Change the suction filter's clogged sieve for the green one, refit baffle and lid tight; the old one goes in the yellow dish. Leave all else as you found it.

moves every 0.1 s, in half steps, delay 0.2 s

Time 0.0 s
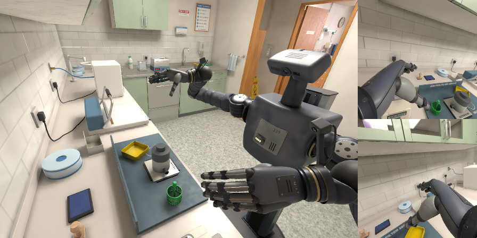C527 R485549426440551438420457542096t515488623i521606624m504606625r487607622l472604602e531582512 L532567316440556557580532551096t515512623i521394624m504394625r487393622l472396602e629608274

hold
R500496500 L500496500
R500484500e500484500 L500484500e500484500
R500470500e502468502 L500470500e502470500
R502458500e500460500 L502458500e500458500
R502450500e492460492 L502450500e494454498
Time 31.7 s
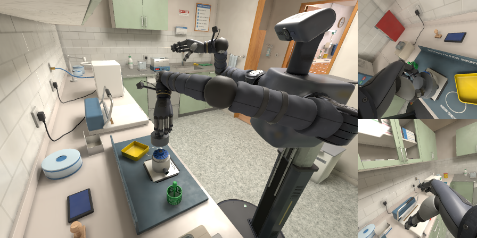C527 R503520481421551466443457570096t515488623i521606624m504606625r487607622l472604602e579552542 L484593406501600500512500599031t516476624i521430626m504429625r488437622l472434610e535536366

L489576566500552502500e501564532
Re500504500 L491586546500548502500e500570508
L495586528502540502500e498568492
Re504496502 L498568512502524502500e500558486
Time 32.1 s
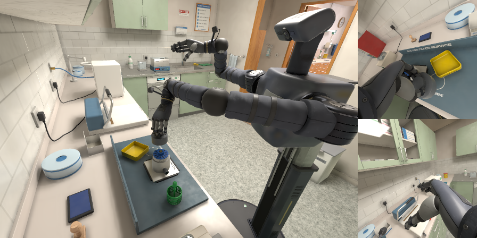C527 R503520481421551466443457570096t515488623i521606624m504606625r487607622l472604602e579552542 L482609420500600499547500588031t516476624i520430626m503430625r488437622l472434610e535550374

L500546502500510500500t501477493i500516496m501507498e502538496
L500522498t500493498i500505499m500502499e502514500
L502508500t500501500i500499500m500499500r500499500l500499500
Lt500502500i499498500m500498500r500497500l500497500
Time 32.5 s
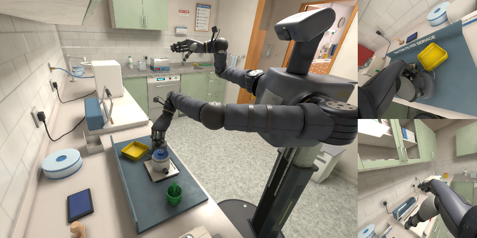C527 R503519480421551466443457570096t515488623i521606624m504606625r487607622l472604602e579552542 L482618420500600499553500585033t516477624i521429626m503429625r488437622l472434610e536558373

Lt500503500i499497500m500497500r500496500l500496500
Lt500504500i500496500m500496500r500494500l500494500
Lt500510500i500491499m500491500r500488500l501487500
Lt499508500i501493499m501494500r500488500l501488499
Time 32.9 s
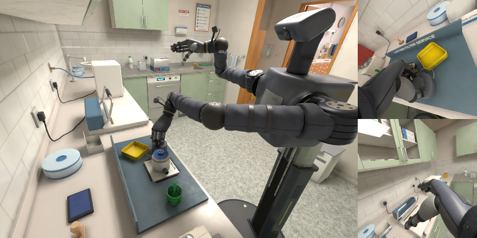C527 R503520480421551466443457570096t515488623i521606624m504606625r487607622l472604602e579552542 L482618421500600500553500585039t516480624i520426626m503426625r488433622l472430610e536558373

Lt499505500r500490500l500490499
Lt499501500i501499500
L500490500
L500472500
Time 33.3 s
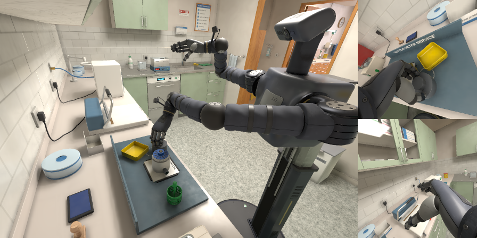C527 R503520480421551466443457570096t515488623i521606624m504606625r487607622l472604602e579552542 L482618421500600500553500585053t515487624i521419625m504420625r488420622l472417609e536558373

L500460498
L500456498
L500466500
hold
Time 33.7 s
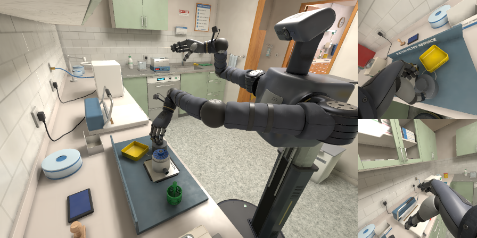C527 R503520480421551466443457570096t515488623i521606624m504606625r487607622l472604602e579552542 L482611420500600500553500585053t515487624i521419625m504420625r488420622l472417609e535554372

L500498500
hold
hold
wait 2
L502500500
